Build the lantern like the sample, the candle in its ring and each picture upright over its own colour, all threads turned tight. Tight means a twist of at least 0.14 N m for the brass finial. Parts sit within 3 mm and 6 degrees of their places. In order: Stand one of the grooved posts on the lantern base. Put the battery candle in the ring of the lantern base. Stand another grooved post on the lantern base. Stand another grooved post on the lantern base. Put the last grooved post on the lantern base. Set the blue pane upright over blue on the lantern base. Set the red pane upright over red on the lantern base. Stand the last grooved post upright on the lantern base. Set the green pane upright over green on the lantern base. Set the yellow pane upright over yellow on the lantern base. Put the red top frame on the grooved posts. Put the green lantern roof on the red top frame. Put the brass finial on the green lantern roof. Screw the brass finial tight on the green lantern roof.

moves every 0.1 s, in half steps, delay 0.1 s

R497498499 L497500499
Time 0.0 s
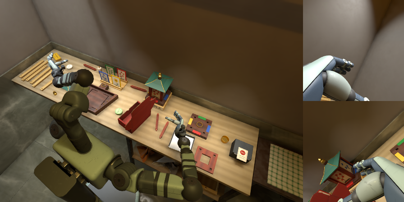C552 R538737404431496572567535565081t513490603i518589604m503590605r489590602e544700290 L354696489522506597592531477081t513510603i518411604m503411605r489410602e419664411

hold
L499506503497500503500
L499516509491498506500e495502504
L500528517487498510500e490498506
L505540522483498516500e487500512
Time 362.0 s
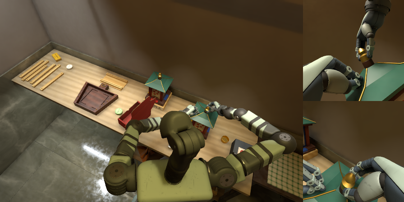C552 R600743421453586518535500594018t509524604i520555606m505555605r491536547e644675330 L586753421577561519458571444000t513462604i520458605m504461605r492466552e482714368

Rm500501500
Rt501499500i500501500m500501500
Ri500501500m500501500
Rt502498500i500503500m500503500
Rt503493500i500507499m500507499r500499502
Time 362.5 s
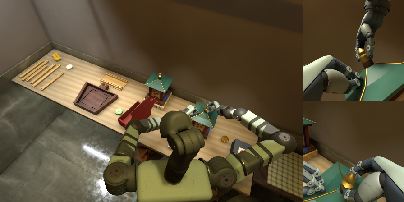C552 R600743421453586518536500593023t507522604i521557606m505557605r491536547e644675330 L586753421577561519457571444000t513462604i520458605m504462605r492466552e482714369

Rt505488500i500509499m500510500r500499504
Rt504491501r500499504
Rm500503501r500499505
Rt501499500r500499504
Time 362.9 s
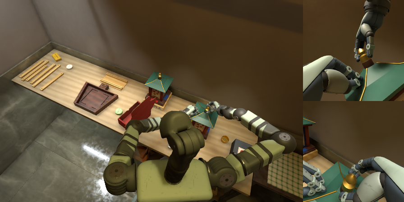C552 R600743421453586518536500593041t512513604i521566605m505566605r491535550e644675330 L586753420577561519457571444000t513462604i520458605m504462605r492466552e482714368

Rr500499504
Rt500501500
hold
hold
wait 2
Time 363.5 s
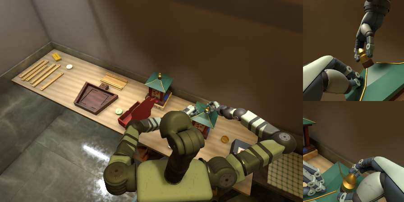C552 R600744421453586518536500593042t512512605i521567605m505566605r491534555e644675330 L586753420577561519457571444000t513462604i520458606m504462605r492466552e482714368

R499500498
hold
R499500498
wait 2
R500498500499484498500
R501498502499468498500
R501498504500462500500
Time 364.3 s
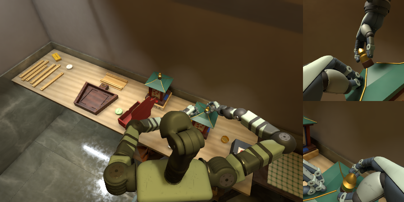C552 R600744421452587514528500596042t512512605i521567605m505566605r491534555e644676330 L586753420577561519457571444000t513462604i520458606m504462605r492466552e482714368

R499498503500462500500
R498498501502462499500
R498500501502462499500t500501500i499499501m500499500
R498498501500464500500t500503500m500498500
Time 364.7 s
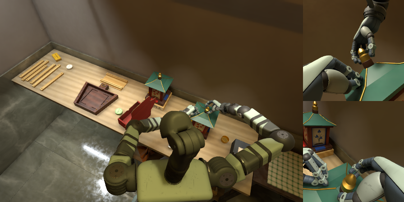C552 R600744421450587500499500600042t512512605i521567605m505566605r491534555e642674334 L586753420577561519457571444000t513462604i520458606m504462605r492466552e482714368

R496498501500464500500t501509499i499496500m500496499r500500499
R496498501500462500500t500502500i500497500m500498500r501500500
R498498501500462500500t500505499i500496499m500496499
R498500501500464500500t500512498i500493499m500493499r500501498
